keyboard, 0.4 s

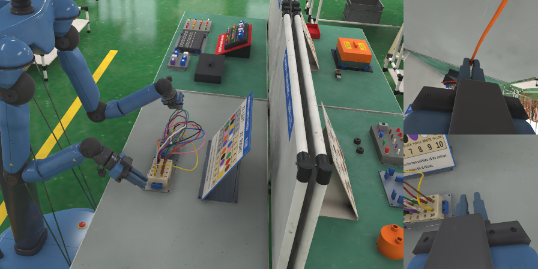R -150 1072 1254, 81 58 -9, -11 1 -99, 15. L -45 1123 1884, 30 77 57, -95 20 23, 9. Base. Camera 1189, 3 56 83, 100 -6 0

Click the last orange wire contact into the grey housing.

L> a10 r72 s42 k5 q5 l15 x9
